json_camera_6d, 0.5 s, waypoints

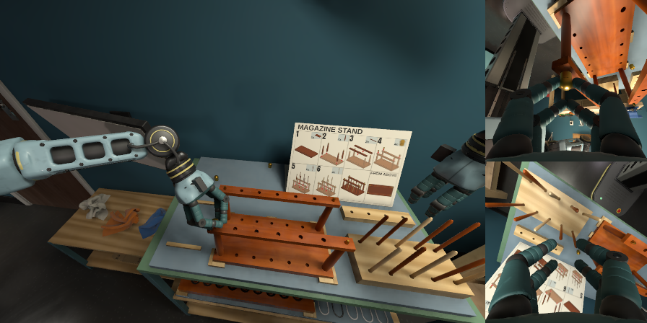R 417 91 401, 0 75 66, -93 25 -29, 27, tips 19 -21 131, 19 22 131, -19 21 131, -19 -21 131. L -62 144 433, 49 84 24, 61 -53 59, 15, tips 19 15 131, 19 -16 131, -19 -5 128, -19 7 128. Base. Head 7 41. Camera 1418, 0 -75 -66
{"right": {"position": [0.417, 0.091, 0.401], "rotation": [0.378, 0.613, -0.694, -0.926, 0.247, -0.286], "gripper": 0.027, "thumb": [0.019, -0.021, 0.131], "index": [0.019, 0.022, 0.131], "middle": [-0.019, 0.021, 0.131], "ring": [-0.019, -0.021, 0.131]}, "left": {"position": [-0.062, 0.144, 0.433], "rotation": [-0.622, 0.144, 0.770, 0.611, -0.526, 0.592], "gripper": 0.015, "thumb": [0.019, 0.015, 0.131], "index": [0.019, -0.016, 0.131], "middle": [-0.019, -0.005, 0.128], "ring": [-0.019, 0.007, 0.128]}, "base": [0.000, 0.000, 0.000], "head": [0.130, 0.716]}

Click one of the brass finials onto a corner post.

{"right": {"position": [0.417, 0.090, 0.401], "rotation": [0.378, 0.613, -0.693, -0.926, 0.247, -0.286], "gripper": 0.027, "thumb": [0.019, -0.022, 0.131], "index": [0.019, 0.022, 0.131], "middle": [-0.019, 0.021, 0.131], "ring": [-0.019, -0.021, 0.131]}, "left": {"position": [-0.062, 0.145, 0.435], "rotation": [-0.622, 0.144, 0.770, 0.610, -0.526, 0.592], "gripper": 0.025, "thumb": [0.018, 0.020, 0.131], "index": [0.019, -0.020, 0.131], "middle": [-0.019, -0.010, 0.128], "ring": [-0.019, 0.012, 0.128]}, "base": [0.000, 0.000, 0.000], "head": [0.130, 0.716]}
